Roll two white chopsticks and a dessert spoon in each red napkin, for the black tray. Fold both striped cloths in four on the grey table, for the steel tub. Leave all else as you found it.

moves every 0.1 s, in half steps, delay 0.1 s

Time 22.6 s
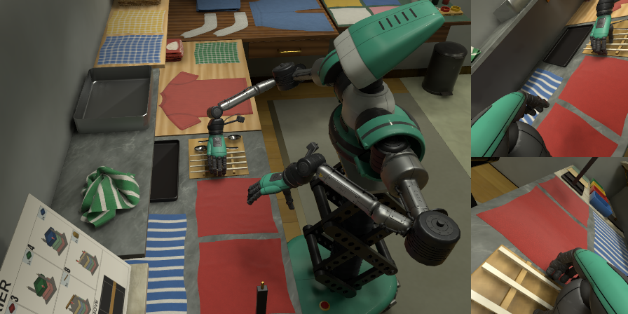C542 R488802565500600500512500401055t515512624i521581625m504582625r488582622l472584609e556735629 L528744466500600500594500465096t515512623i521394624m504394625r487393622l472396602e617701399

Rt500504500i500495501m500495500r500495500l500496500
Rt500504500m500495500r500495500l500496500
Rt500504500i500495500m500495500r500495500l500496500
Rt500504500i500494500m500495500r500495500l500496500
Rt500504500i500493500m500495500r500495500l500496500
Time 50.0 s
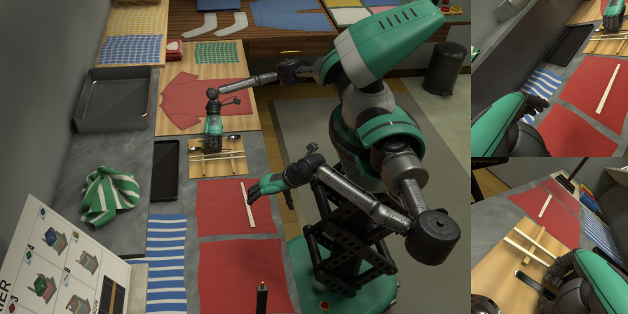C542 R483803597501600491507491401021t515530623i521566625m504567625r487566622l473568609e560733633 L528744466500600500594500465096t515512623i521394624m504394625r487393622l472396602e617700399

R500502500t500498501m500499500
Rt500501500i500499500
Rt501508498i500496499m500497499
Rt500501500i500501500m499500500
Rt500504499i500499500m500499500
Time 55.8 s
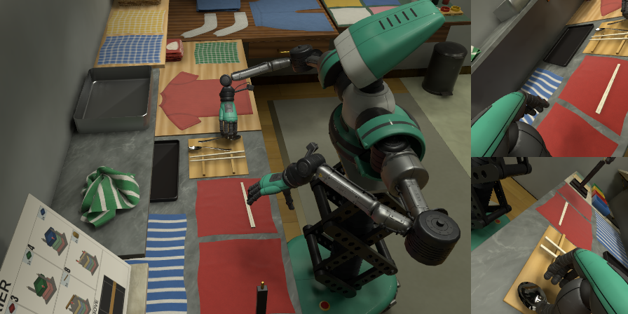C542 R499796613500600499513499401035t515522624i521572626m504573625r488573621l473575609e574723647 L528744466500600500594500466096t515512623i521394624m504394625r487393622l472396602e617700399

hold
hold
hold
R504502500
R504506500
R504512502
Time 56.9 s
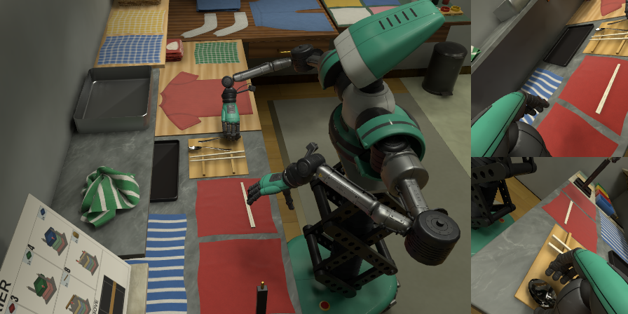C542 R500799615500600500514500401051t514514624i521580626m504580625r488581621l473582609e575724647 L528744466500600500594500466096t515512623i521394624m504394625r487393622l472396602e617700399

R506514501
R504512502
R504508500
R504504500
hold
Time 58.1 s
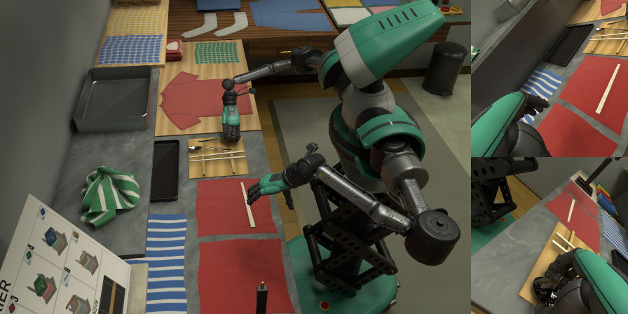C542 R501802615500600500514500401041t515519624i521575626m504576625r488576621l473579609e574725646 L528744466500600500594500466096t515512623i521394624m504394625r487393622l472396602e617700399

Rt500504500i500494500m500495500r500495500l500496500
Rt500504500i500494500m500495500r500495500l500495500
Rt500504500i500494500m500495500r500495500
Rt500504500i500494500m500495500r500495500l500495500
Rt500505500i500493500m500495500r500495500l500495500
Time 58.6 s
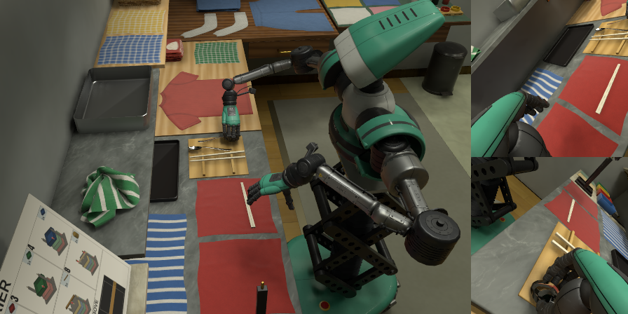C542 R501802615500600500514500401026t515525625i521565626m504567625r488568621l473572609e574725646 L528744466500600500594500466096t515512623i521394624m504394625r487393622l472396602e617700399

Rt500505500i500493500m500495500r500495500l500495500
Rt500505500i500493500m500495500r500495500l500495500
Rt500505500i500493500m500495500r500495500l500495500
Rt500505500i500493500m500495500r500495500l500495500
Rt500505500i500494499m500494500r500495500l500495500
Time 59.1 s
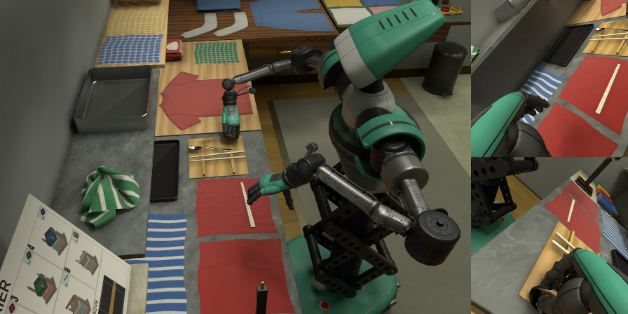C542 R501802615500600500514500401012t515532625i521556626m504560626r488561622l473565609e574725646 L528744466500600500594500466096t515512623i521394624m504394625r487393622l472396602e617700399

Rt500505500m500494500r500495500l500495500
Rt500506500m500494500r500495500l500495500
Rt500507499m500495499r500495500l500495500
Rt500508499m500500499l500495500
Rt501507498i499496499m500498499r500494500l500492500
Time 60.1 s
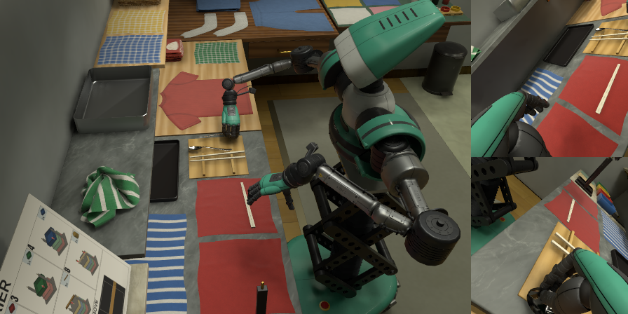C542 R501802615500600500514500401000t515539624i521551626m504553626r487548622l473549609e574725646 L528744466500600500594500466096t515512623i521394624m504394625r487393622l472396602e617700399

Rr500498499
hold
R504502502
R504500502
R504496500
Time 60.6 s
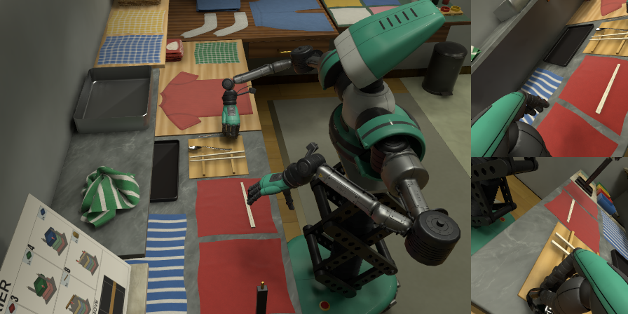C542 R501802615500600500514500401000t515539624i521551626m504552625r487548622l473549609e574725646 L528744466500600500594500466096t515512623i521394624m504394625r487393622l472396602e617700399

R504494500
R504492500
R504492502
R504490502
R504488500
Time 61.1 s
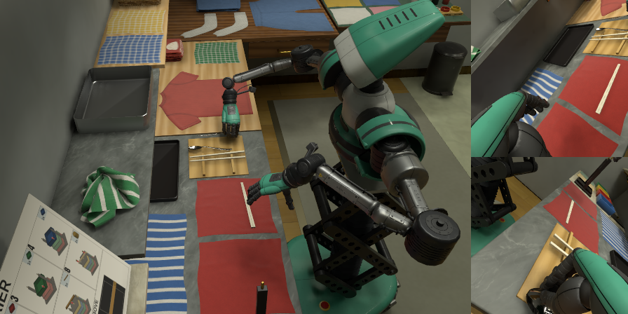C542 R501800615500600500514500401000t515539624i521551626m504552625r488547621l473549609e575724647 L528744466500600500594500466096t515512623i521394624m504394625r487393622l472396602e617700399

R504486500
R504486500
R504490500
hold
hold
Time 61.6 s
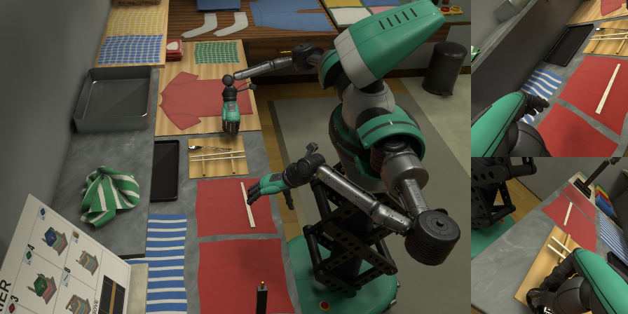C542 R501797615500600500514500401000t515539624i521551626m504552625r488547621l473549609e575723647 L528744466500600500594500466096t515512623i521394624m504394625r487393622l472396602e617700399

R504498500
R505490491
R504482482
R506478475
R507478471500502500500
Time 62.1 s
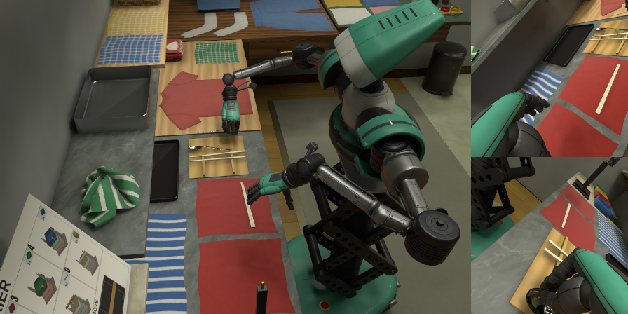C542 R501794613500600500514500401000t515539624i521551626m504552625r488547621l473549609e576722648 L528744466500600500594500466096t515512623i521394624m504394625r487393622l472396602e617700399

R506488459500512500500e487502493
R505498445500522500500
R504500437500528500500
R506502435500528500500
R504500435498528502500
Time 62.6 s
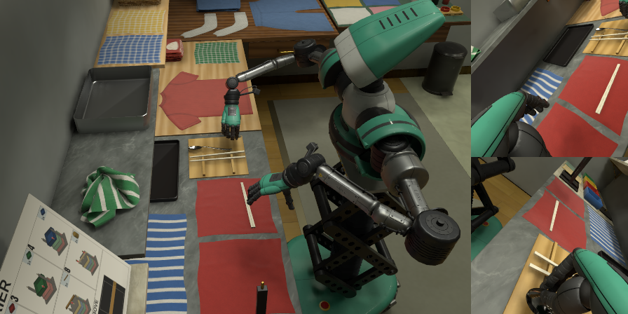C542 R502792598501600501496501400000t515539624i521551626m504552625r488547621l473549609e577720649 L528744466500600500594500465096t515512623i521394624m504394625r487393622l472396602e617700399

R504502437498526502500
R506502437500526502500
R506502437500528500500
R504500435498528500500
R504500435498528502500
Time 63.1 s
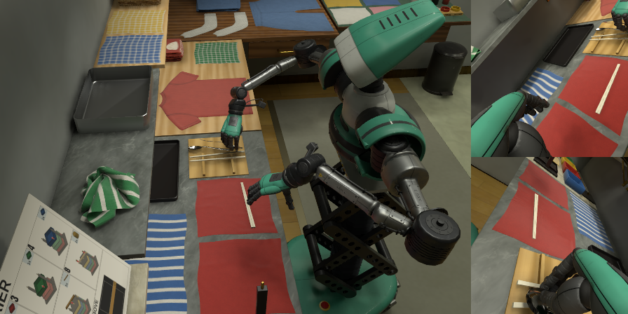C542 R502792581501600500471500404000t515539624i521551626m504552625r488547621l473549609e577721649 L528744466500600500594500465096t515512623i521394624m504394625r487393622l472396602e617700399

R504500437500528502500
R504500437500528500500
R504502435500528500500
R506502437500528500500
R504502437500528500500
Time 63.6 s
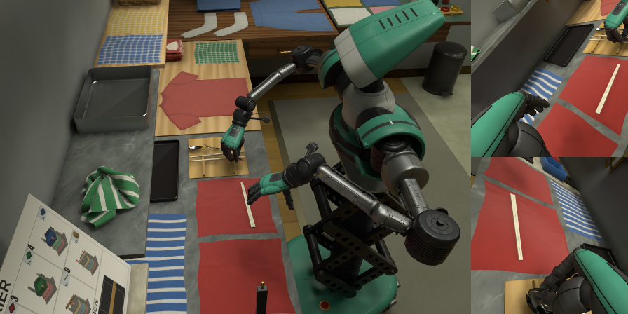C542 R502792565500600500450500413000t515539624i521551626m504552625r488547621l473549609e574725646 L528744466500600500594500466096t515512623i521394624m504394625r487393622l472396602e617700399

R504502437500528500500e465538465
R504502435500528502500
R504500435500528502500
R506502435500528500500
R506502437500528500500
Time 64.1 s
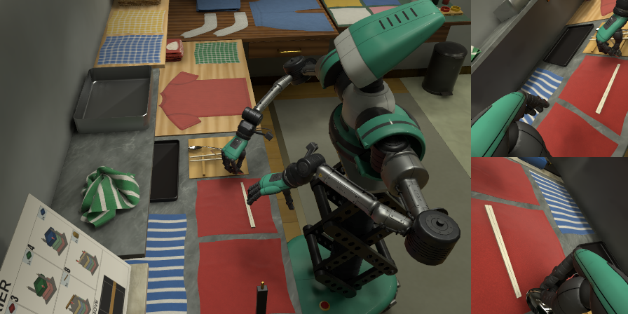C542 R503792548500600500430500429000t515539624i521551626m504552625r488547621l473549609e568734639 L528744466500600500594500466096t515512623i521394624m504394625r487393622l472396602e617700399

R506502437500528500500
R504502435500528500500
R504504435500528502500
R506504435500528502500
R506502437500526500500
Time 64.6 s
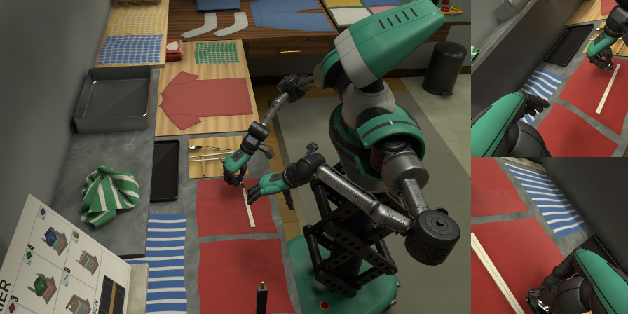C542 R503793531500600500414500449000t515539624i521551626m504552625r488547621l473549609e562746625 L528744466500600500594500466096t515512623i521394624m504394625r487393622l472396602e617700399

R506502437500526500500
R504502437500528500500e470524418
R504502435500528500500
R504502435500526502500
R504504439502524502500
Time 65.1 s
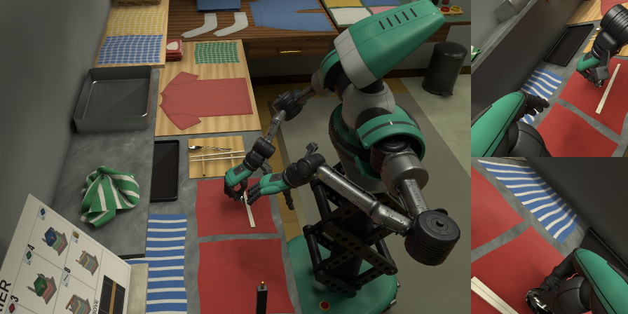C542 R504793514501600500404501473000t515539624i521551626m504552625r488547621l473549609e556754605 L528744466500600500594500466096t515512623i521394624m504394625r487393622l472396602e617700399

R506514453502516500500
R505524469500506500500
R504530478
R504528482
R505518488
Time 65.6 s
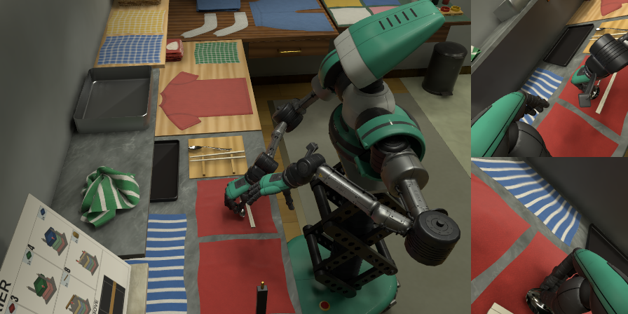C542 R504798503501600500402501482000t515539624i521551626m504552625r488547621l473549609e556758591 L528744466500600500594500466096t515512623i521394624m504394625r487393622l472396602e617700399

hold
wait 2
Rt501514495r500501500
R506504501
R508508501
R510510501r500499499
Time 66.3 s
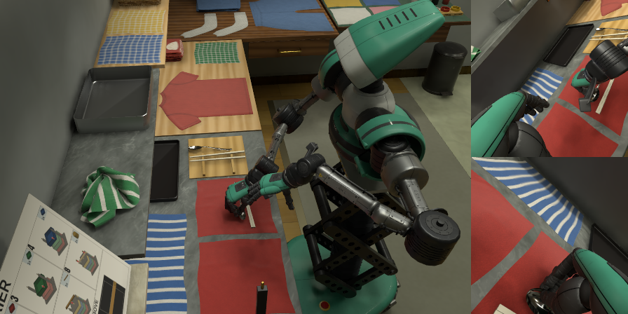C542 R505799502500600500402500482000t515539624i521551626m504552625r488548622l473549609e556758590 L528744466500600500594500466096t515512623i521394624m504394625r487393622l472396602e617700399

R508508501500502500500
R506506501
R504506500
R502506500
R502506500
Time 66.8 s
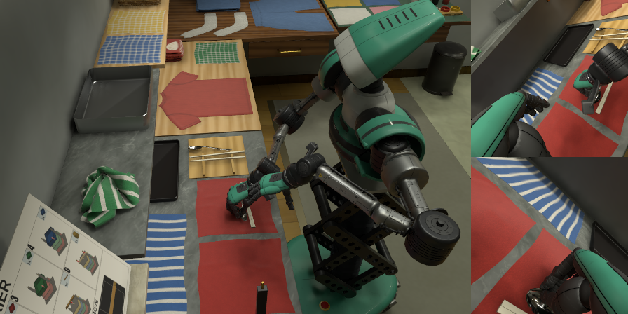C542 R506801502500600500402500483000t515539624i521551626m504552625r487547621l473549609e557759590 L528744466500600500594500466096t515512623i521394624m504394625r487393622l472396602e617700399

R504506502
R504506500
R502506500
R502506500
R502500502
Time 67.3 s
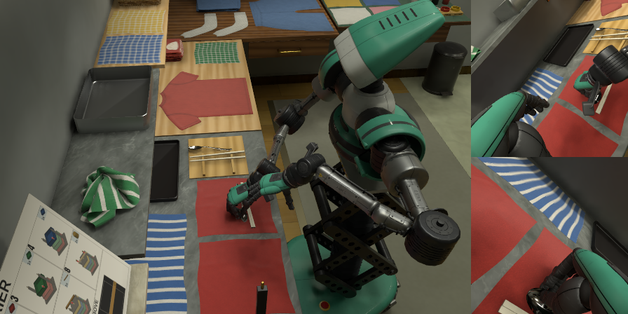C542 R506802502500600500402500483000t515539624i521551626m504552625r487547621l473549609e557759590 L528744466500600500594500466096t515512623i521394624m504394625r487393622l472396602e617700399

hold
hold
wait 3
Rt501510497i500494498m500497499
R502500500t500504499i500498499m500499499
Rt500499500i500501500m500501500r500501500
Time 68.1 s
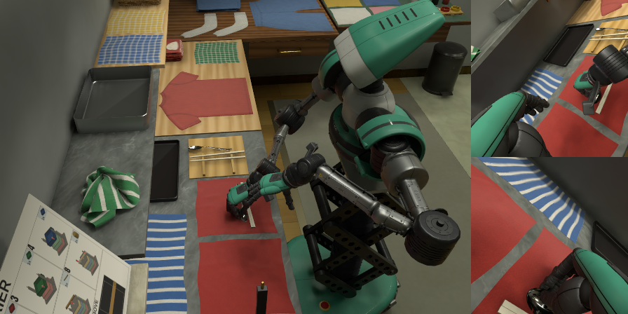C542 R506802502501600500402500483000t515539624i521551626m504552626r487548621l473549609e557759590 L528744466500600500594500466096t515512623i521394624m504394625r487393622l472396602e617700399

R500498500
Rm500501500l500502500
R500500500t500500499i500505501m500502500r500502500l500503500
R500498500t500497499i500508501m500505500r500505500l499505500
R502494500t501493499i500516500m500508500r500508500l500510500
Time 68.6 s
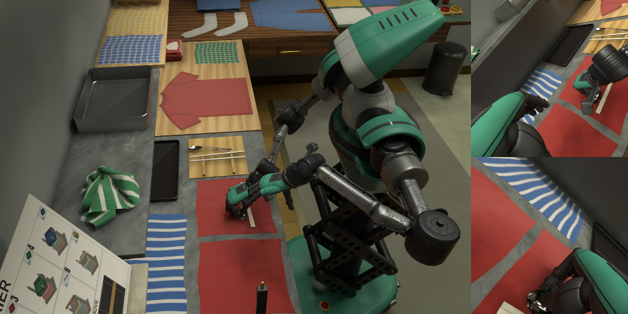C542 R505802502501600500402501483001t514536625i521550625m504554625r487549621l473551609e557759590 L528744466500600500594500466096t515512623i521394624m504394625r487393622l472396602e617700399

R502492500i500510499m500507500r500508500l499511500
R502492502t500499500i500505498m500501500r500506501l500506500
R504482502t500499501i500503500m500503500r500508501l500507500
R506470501t500499501i500504501m500504500r500507501l500506500
R506464499i500504500
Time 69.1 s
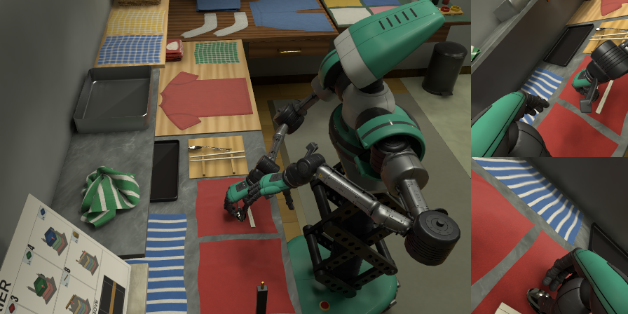C542 R505798502500600500402500483016t515530624i521561625m504561625r487561622l473563609e557759590 L528744466500600500594500466096t515512623i521394624m504394625r487393622l472396602e617700399

R506466499
R504478500
hold
hold
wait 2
R508500523m500501500r500501500 L491518507500498500500t500498501i500502501m500503500r500503500l500502501
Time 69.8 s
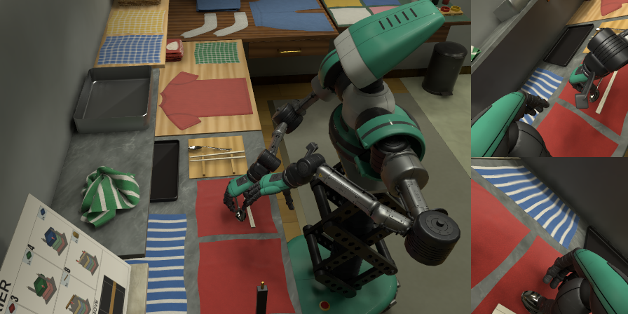C542 R506792502500600500402500483020t515529625i521565625m504564625r487564622l472567609e555758589 L528744466500600500594500466096t515512623i521394624m504394625r487393622l472396602e617700399

R514498545500498502500t500499500i500501500r500502500l500501500 L479534512500496500500t500496501m500501500r500506500l500504502
R517496555500496502500m500501500 L469540511t500483504i500508503m500505501
R515496555t500498500i500502500m500502500r500502500l500502500 L469538513500496500500t500498501i500503501m500504500l500501501
R517498553502498500500e505488550 L469540513500494502500t500496500i500505500m500509500r500505500l500504502
R517498553502498500500t500498500l500502500 L471540513t500499498i500507499m500511499r500508500l500505503
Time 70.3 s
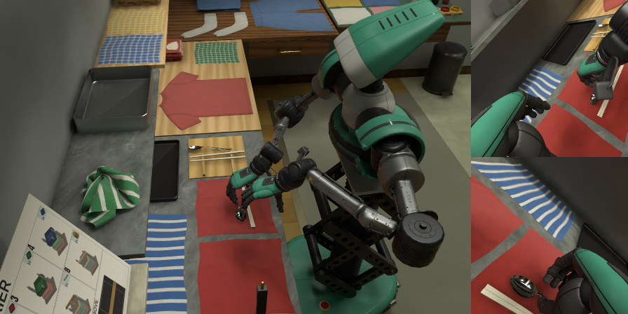C542 R508791512499600500402499481022t515528625i521566625m504566625r487566622l472568609e559758600 L522751469501600500595499467087t515502626i521401626m504398626r488399622l472399604e608702399

R517496553500498500500 L473540513498496502500t500492499m500510500r500510500l501507503
R517498553500496500500 L475540514498494500500t500490499m500505500r500506500l501506503
R521502552 L490546523500492500500t500495500i500506499m500505500r500505500l501507503
R525508550500496500500 L505554532500492502500t500495500m500505500r500505500l500509502
R529510550500496500500 L515558537500492502500t500495500m500505500r500505500l500507501
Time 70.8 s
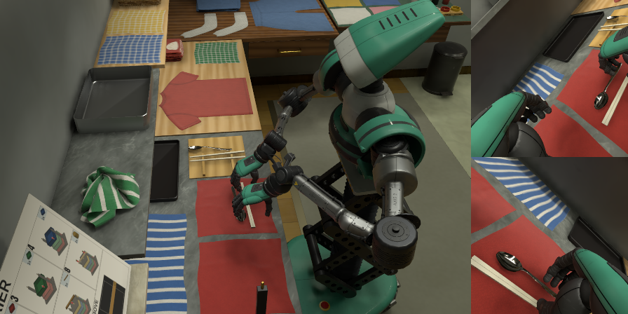C542 R513791528499600500402499478025t515526625i521567625m504567625r487567622l473570609e565754617 L515764474501600500596499473069t515494624i521411625m504411625r488410622l473409609e595708401

R529510550502494500500 L517558537500492500500i500505500m500505500r500507500l500506500
R527510550502494500500 L515558535500492500500t500495500i500505500m500505500l499504499
R527510550500496500500 L513560535500492500500t500493500i500507500m500507500r500507500l499504498
R527510550500496500500 L513560537500492502500t500496500m500505500r500505500l499500499e452534524
R526510546500496500500 L517558535500492502500t500496500i500505500m500505500r500505500l500503500
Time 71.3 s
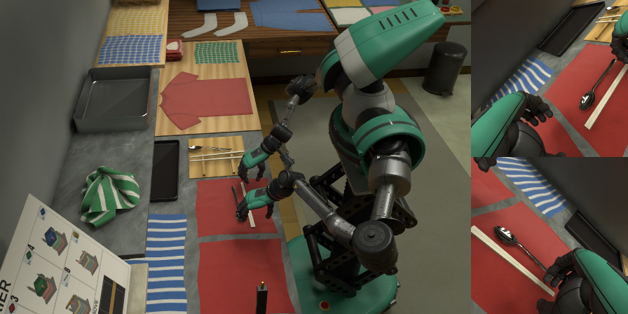C542 R519793539499600500403499474025t515526625i521567625m504567625r487567622l473570609e572750629 L518778483501600500598499480054t515488624i521418625m504418625r488418622l473420610e589715405

R525512532500496500500 L520546526498494500500t500496500i500505500m500505500r500505500l500505500
R522514518 L526538520500496500500i500505500m500505500r500505500l500505500
R519514510 L530534515500496500500t500496500i500505500m500505500r500505500l500504500
R517514509 L532534515500496500500t500496500i500505500m500505500r500505500l500504500
R517514509500498500500 L530532515t500496500i500505500m500505500r500504500
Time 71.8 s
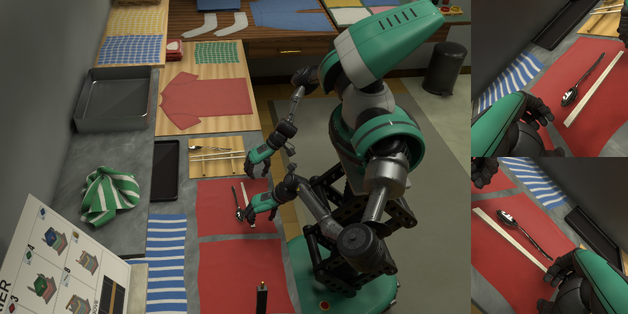C542 R525796547499600500404499472025t515526625i521567625m504567625r487567622l473570609e578744637 L524791490500600500599500485039t515481624i521427625m504427625r488427622l472425609e583724409

R519514508 L530532515500496500500t500496500i500505500m500505500r500505500l500504500
R519514510 L532532515t500496500r500503500
R519512508 L529532513500496500500t500496500
R512508505 L519520508i500502500
R506506501502498500500 Lt500492498i500505499m500503499
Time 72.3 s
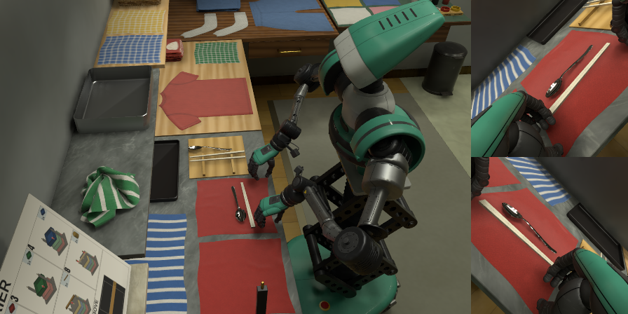C542 R529799549499600500404499471025t515526625i521567625m504567625r487567622l473570609e581743639 L531798494500600500599500488029t515476624i521432625m504433625r488432622l472430609e583728411

Lt500499500i500501500m500501500
R502502500500500500500 Li500499500m500499500
hold
Lm500499500
R504502502 L504504500
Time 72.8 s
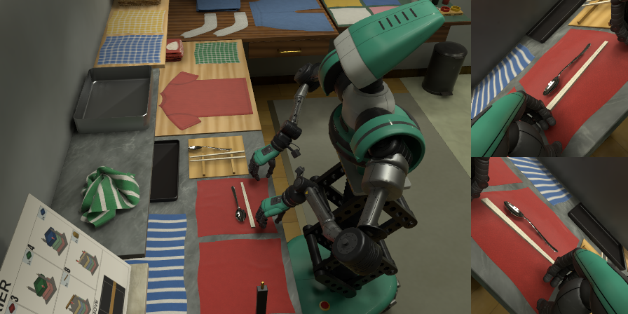C542 R529799549499600500404499471025t515526625i521567625m504567625r487567622l473570609e581743639 L531799494500600500599500489026t515474624i521433625m504432625r488432622l472430609e583729411

R504504502
hold
L504502500
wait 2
R501510494e485506489 L499510506
R501518488 L493516513
